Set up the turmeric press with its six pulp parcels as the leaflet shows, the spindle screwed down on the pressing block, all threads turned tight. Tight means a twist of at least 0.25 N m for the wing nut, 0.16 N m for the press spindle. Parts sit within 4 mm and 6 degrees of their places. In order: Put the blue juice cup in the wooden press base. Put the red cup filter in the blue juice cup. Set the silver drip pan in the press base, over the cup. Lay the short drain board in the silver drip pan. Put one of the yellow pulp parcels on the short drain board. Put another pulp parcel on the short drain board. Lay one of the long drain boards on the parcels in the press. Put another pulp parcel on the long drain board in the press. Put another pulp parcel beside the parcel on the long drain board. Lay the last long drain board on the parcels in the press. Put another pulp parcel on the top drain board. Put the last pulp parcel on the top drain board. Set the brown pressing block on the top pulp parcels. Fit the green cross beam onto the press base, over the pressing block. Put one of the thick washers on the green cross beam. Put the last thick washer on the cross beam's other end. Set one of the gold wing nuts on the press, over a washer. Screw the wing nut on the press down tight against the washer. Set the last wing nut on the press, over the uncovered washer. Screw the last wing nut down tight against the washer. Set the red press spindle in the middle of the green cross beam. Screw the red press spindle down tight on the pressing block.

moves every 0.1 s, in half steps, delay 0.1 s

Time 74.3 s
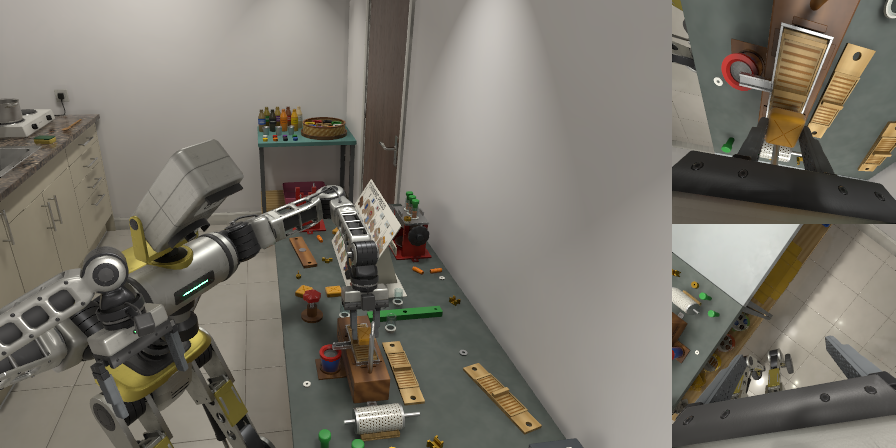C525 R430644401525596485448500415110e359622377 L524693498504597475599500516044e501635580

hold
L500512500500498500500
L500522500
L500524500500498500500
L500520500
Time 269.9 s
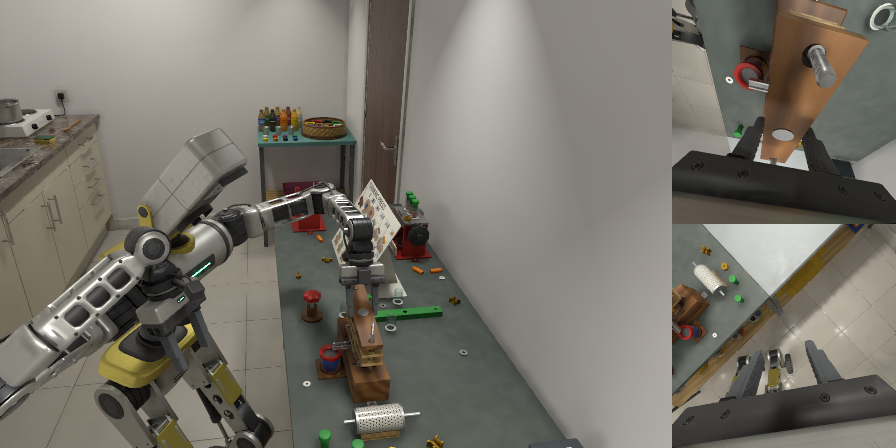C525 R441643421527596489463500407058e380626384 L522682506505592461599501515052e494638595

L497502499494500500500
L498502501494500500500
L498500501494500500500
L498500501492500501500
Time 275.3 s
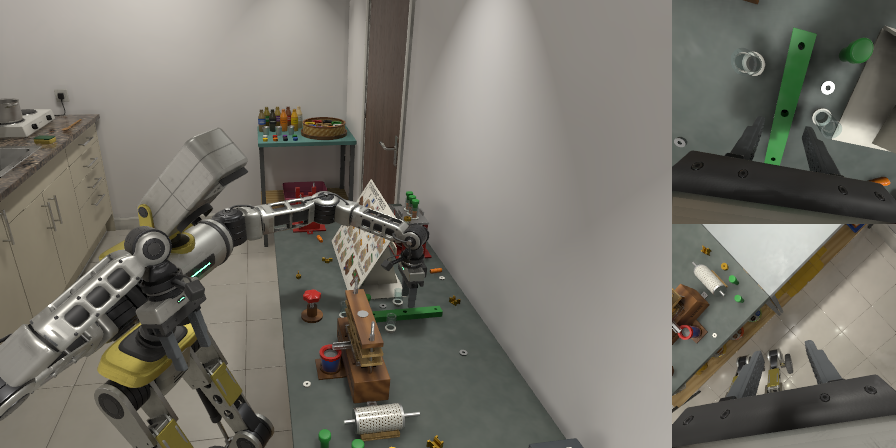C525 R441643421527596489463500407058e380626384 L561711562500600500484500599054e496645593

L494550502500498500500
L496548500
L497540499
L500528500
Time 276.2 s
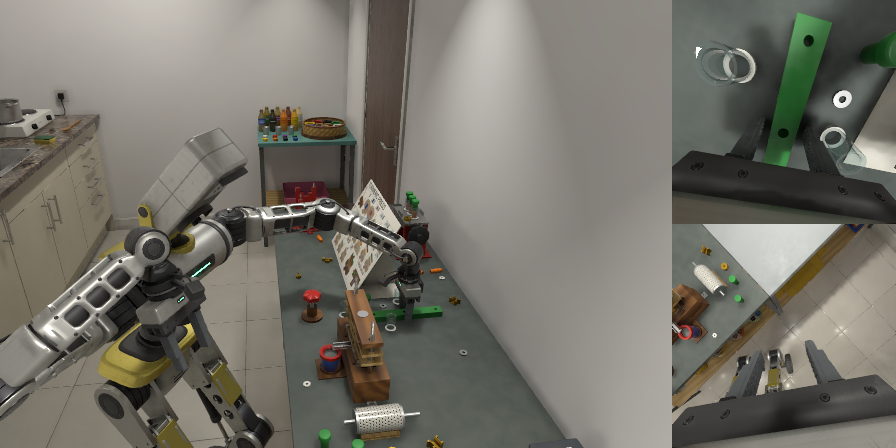C525 R441643421527596489463500407058e380626384 L560723562500600500483500599054e496650592

L500500500500500500494
hold
L500500500500500500494
hold
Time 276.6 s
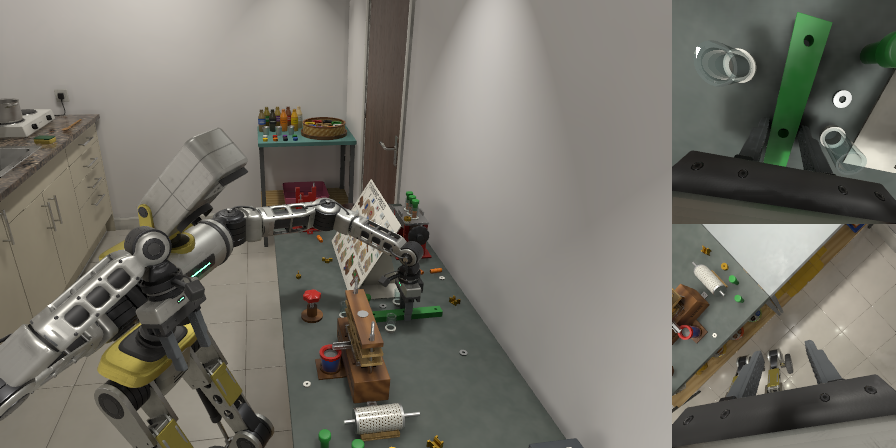C525 R441643421527596489463500407058e380626384 L560723562500600500483500599042e496650592

L500500500500500500494
hold
L498500501500500500494
hold
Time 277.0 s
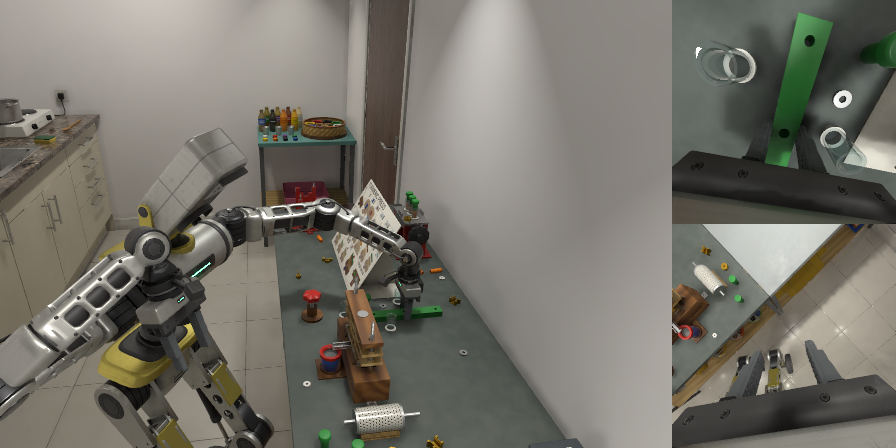C525 R441643421527596489463500407058e380626384 L560723562500600500484500599032e496650592

hold
hold
L500478500
L500454500500504500500
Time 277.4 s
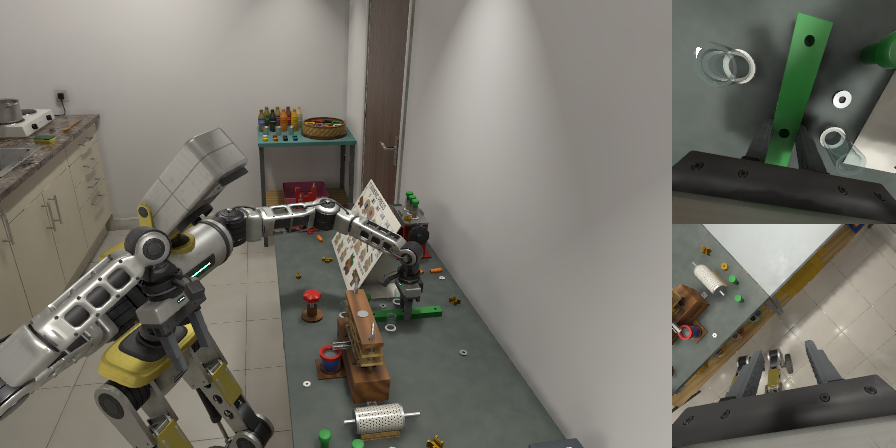C525 R441643421527596489463500407058e380626384 L559722562499600500484500599032e496650593

L502428499499516498500
L499416498500528500500
L499416492500534500500
L495424483500536500500
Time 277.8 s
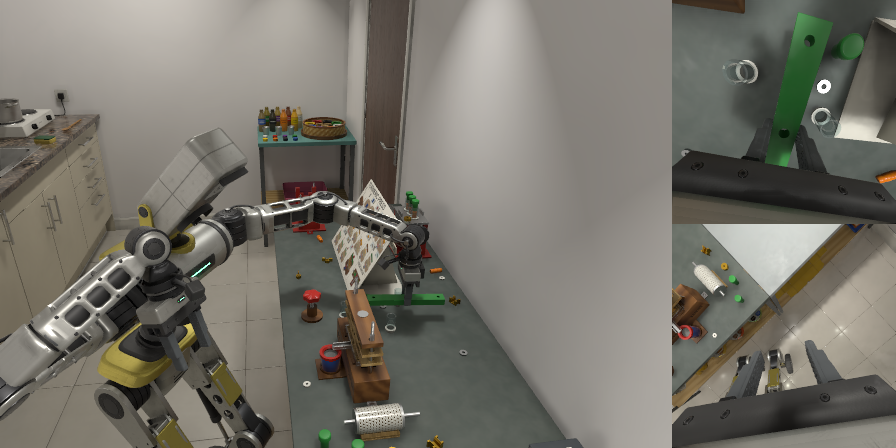C525 R441643421527596489463500407058e380626384 L559705562500600500502500600032e495644594

L491432471500538500500
L487438458500538500500
L483444448500536500500
L480446441500536500500e507472480
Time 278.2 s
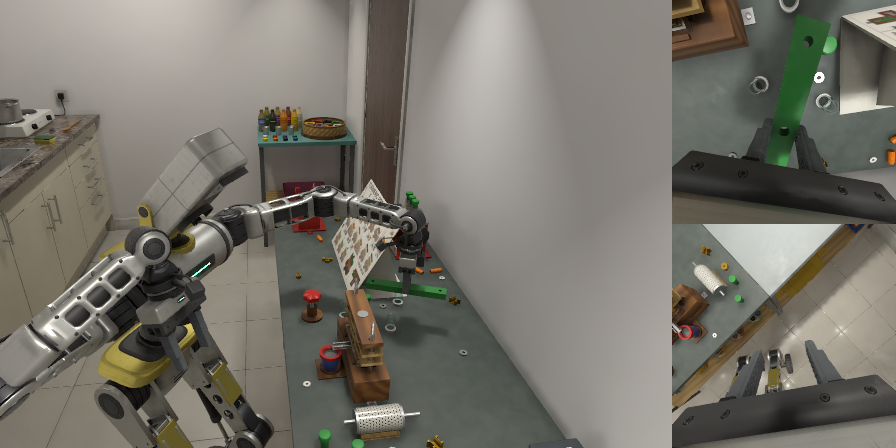C525 R441643421527596489463500407058e380626384 L557693555500600500528500596032e495640593

L479450437500536500500
L478452436500536500500
L479452437500536500500
L478450436500536500500
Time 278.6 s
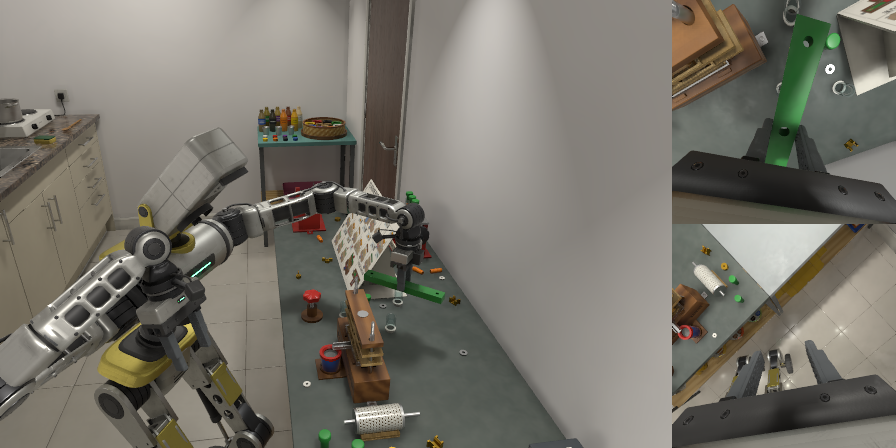C525 R441643421527596489463500407058e380626384 L552682541500600500553500585032e497635588

L478450436500538500500
L478452436500538500500
L481452437500536500500
L479452437500536500500
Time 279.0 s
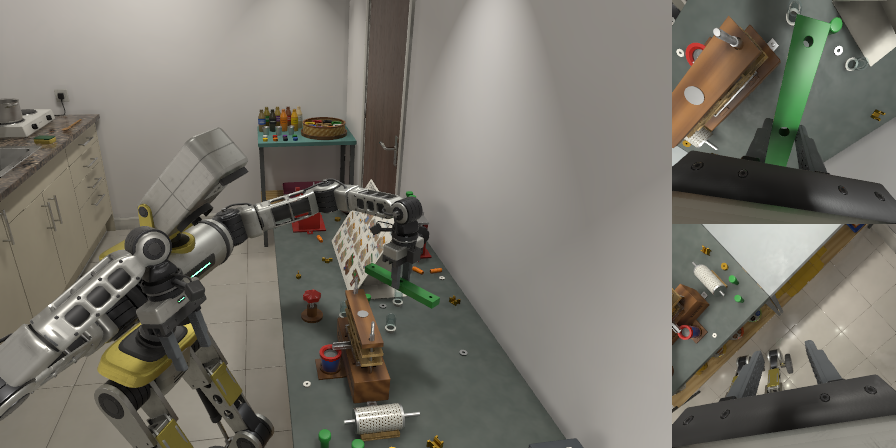C525 R441643421527596489463500407058e380626384 L547670525500600500578500563032e500629578

L478450436500536500500
L478450436499536498500
L478452436500536500500
L479452437498536501500
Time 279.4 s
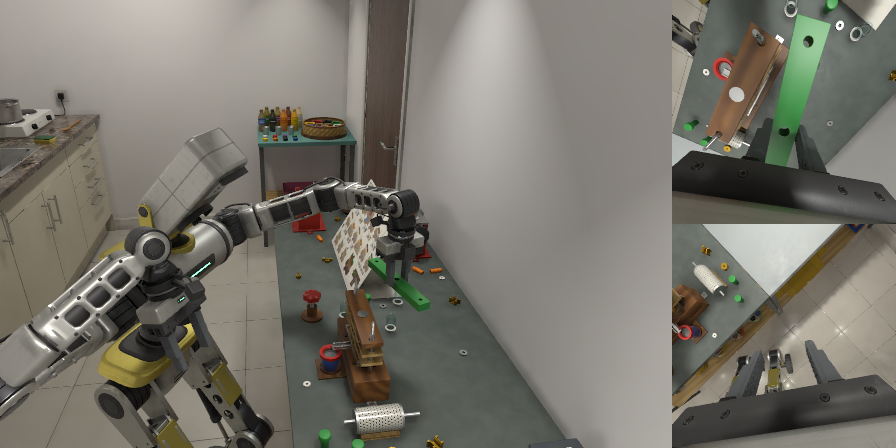C525 R441643421527596489463500407058e380626384 L542660511500600500592500539032e501624566

L481456443500532500500
L485462452500528500500
L488472466500520500500
L492482480500512500500
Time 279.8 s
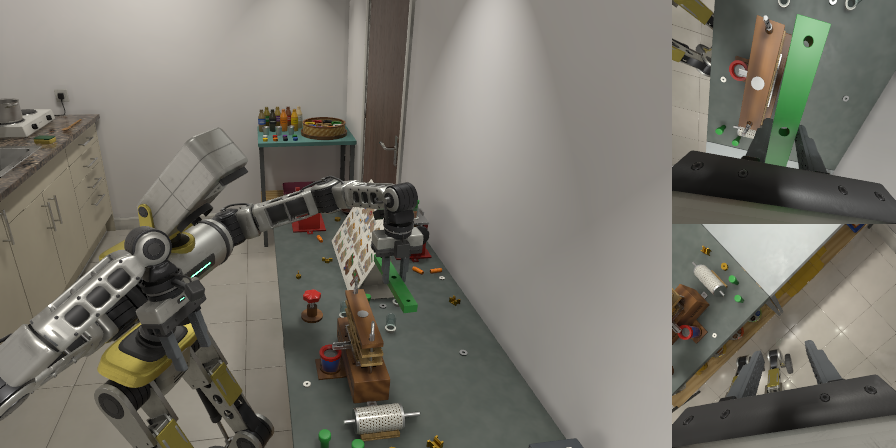C525 R441643421527596489463500407058e380626384 L539653500500600500598500519032e500621558

L496492491
hold
hold
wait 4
L485506506
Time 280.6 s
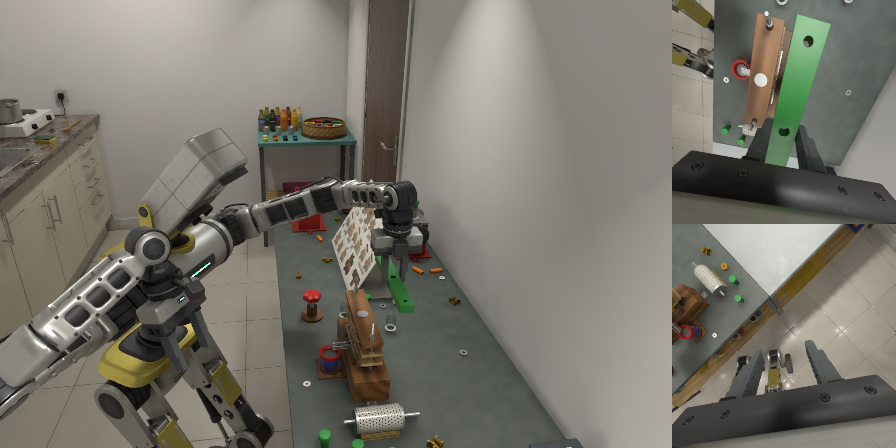C525 R441643421527596489463500407058e380626384 L539651499500600500599500516032e499620555

L469516513
L456526520e499506556
L449530523
L447530524500502500500
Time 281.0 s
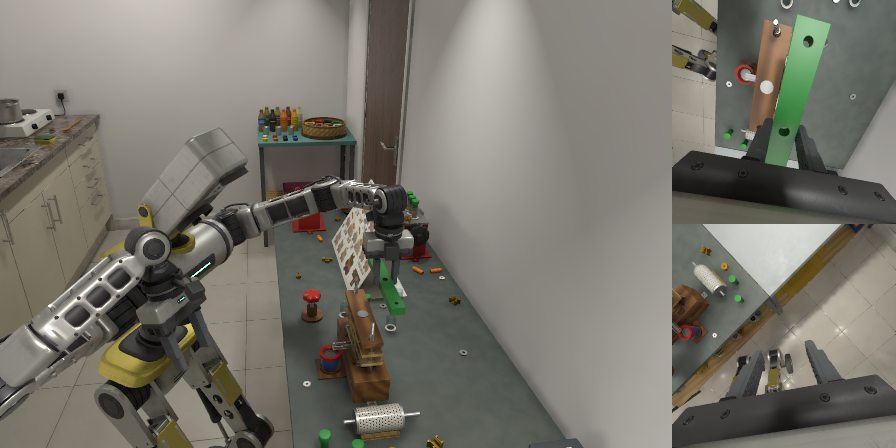C525 R441643421527596489463500407058e380626384 L533655501500600500599500516032e500621562

L454530519
L469526513
L483522507
L494518502
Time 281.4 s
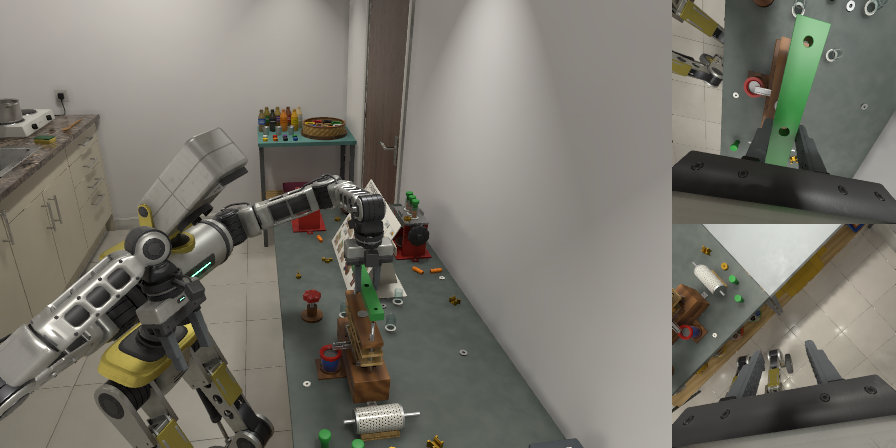C525 R441643421527596489463500407058e380626384 L523662505501600500599500515032e500624572

L500514500
L500506500
hold
hold
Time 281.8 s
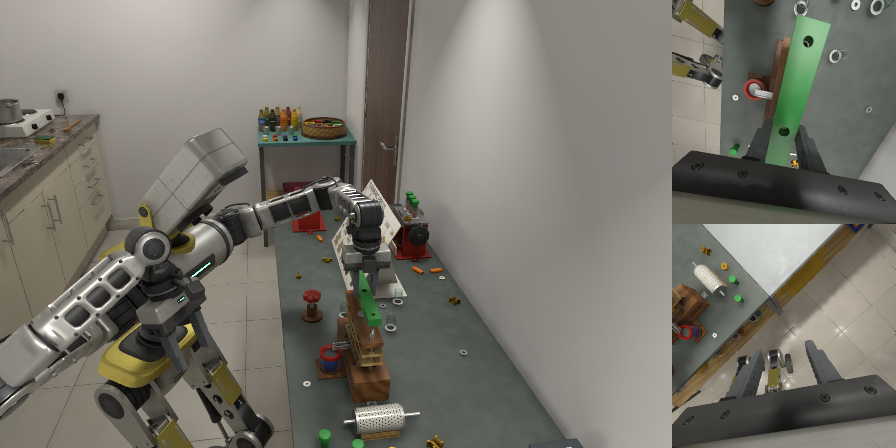C525 R441643421527596489463500407058e380626384 L522666506500600500599500515032e500625573

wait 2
L500504500
L500508500
L500506500
hold
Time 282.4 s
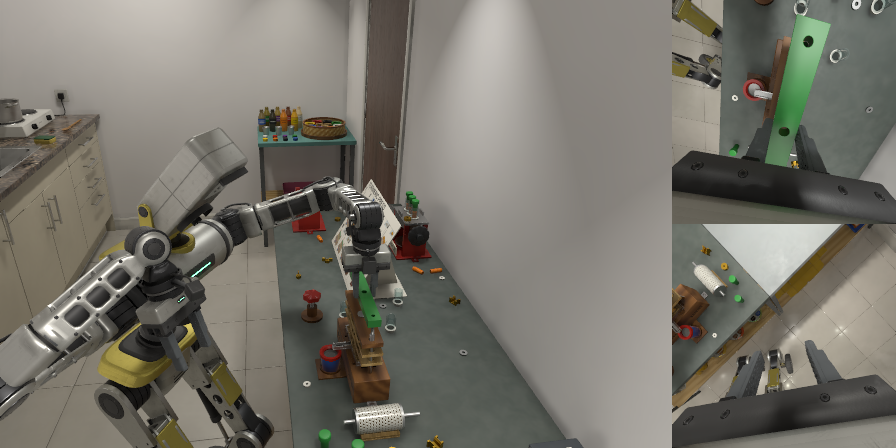C525 R441643421527596489463500407058e380626384 L522667506500600500599500515032e500626573

hold
hold
L500510500
L500524500
L500530500
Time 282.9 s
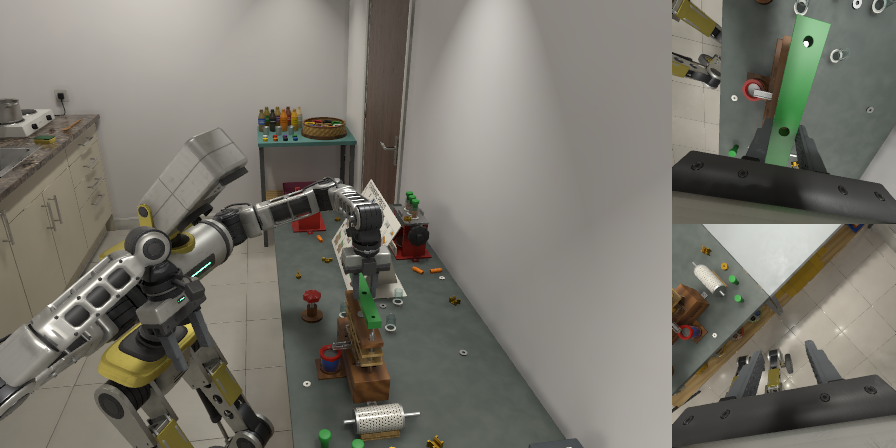C525 R441643421527596489463500407058e380626384 L522668506500600500599500515032e500627573

L500526500
L498518501
L498512501
L500506500
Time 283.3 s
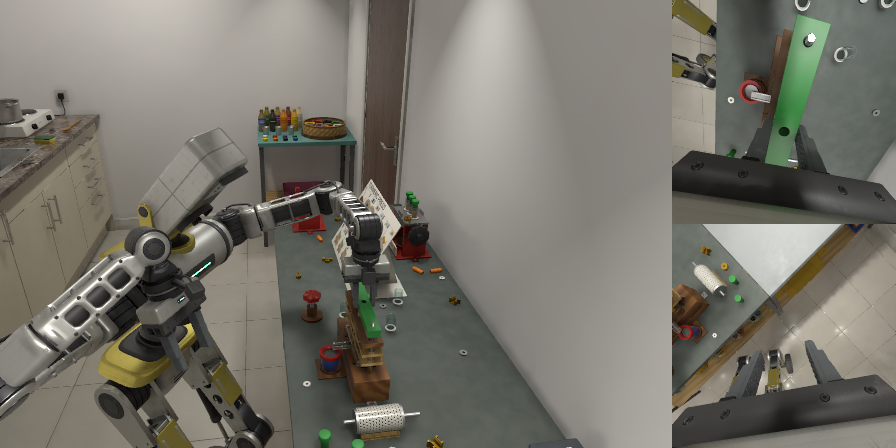C525 R441643421527596489463500407058e380626384 L522674506500600500599500515032e501629574

L500500500
hold
hold
L500502500500500500513
hold
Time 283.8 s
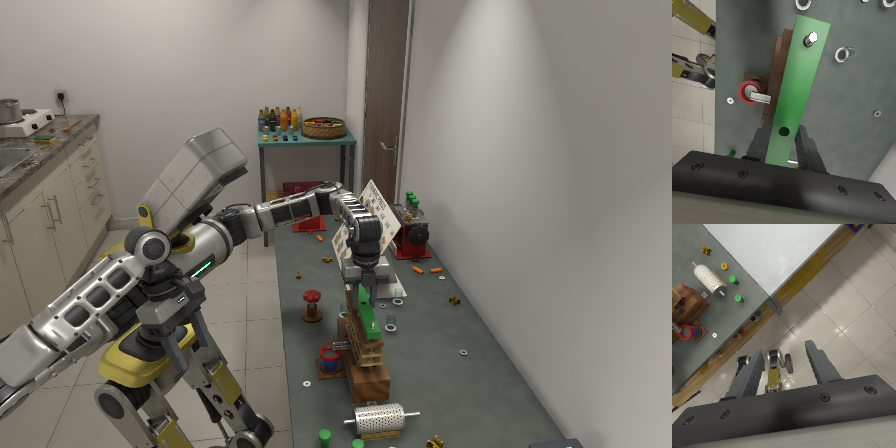C525 R441643421527596489463500407058e380626384 L522675506500600500599500515032e501630574

hold
hold
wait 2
L500480500
L503460503
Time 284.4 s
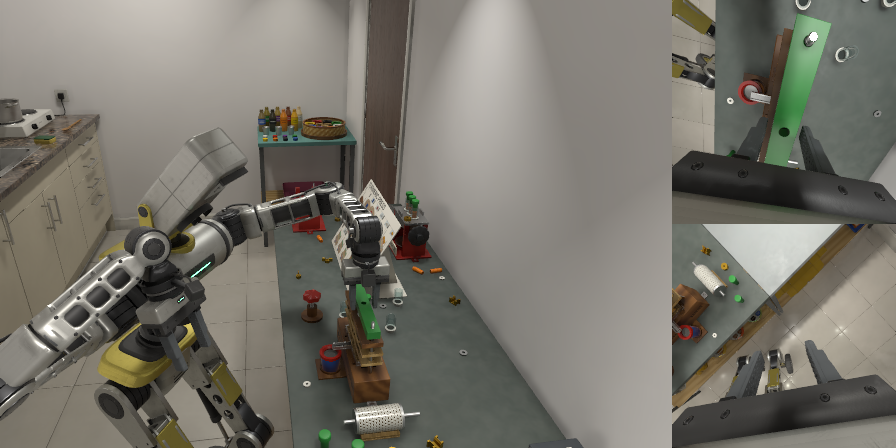C525 R441643421527596489463500407058e380626384 L522675506500600500599500515045e501629574

L512460513502502499500
L527472528506506500494
L549482547509510501500
L564492562512512502494
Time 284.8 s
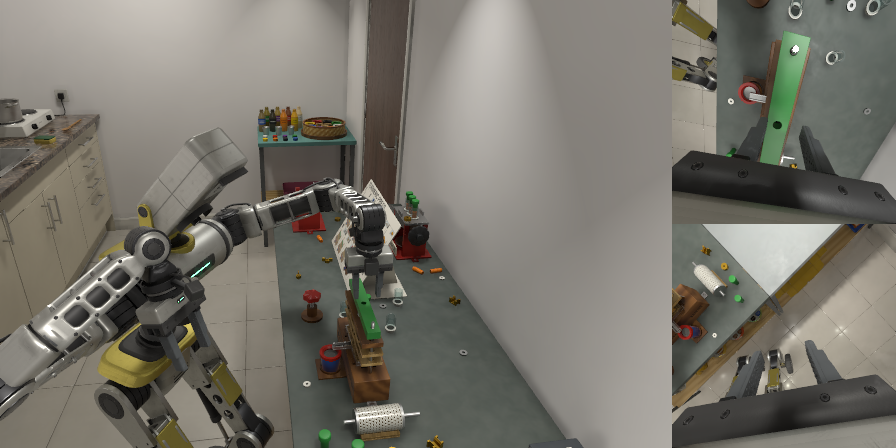C525 R441643421527596489463500407058e380626384 L525668509500600502599499513039e500627574

L572496572516514502500e497494503
L577498577518516501497e495482498
L573504583517518500500e493486505
L563514591516518498500e496500517
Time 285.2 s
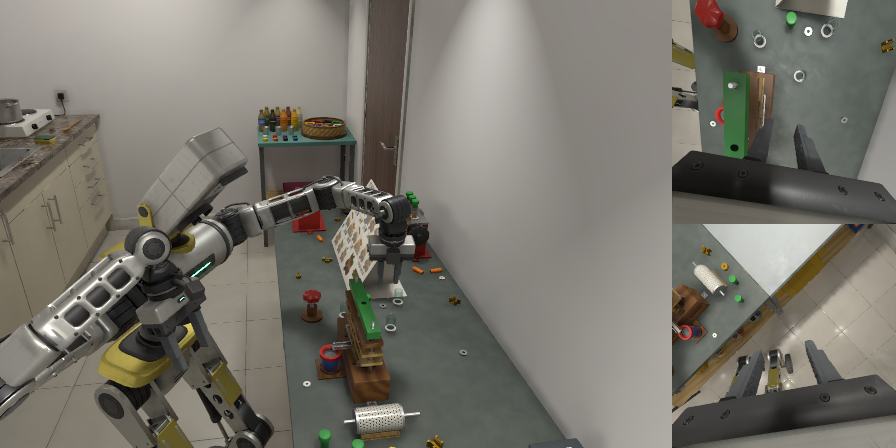C525 R441643421527596489463500407058e380626384 L541667524499599513600500502030e499625575

L543530595518518497500e496512532
L524546596519518499500e491518547
L503558592518518497500
L488564587516518498500
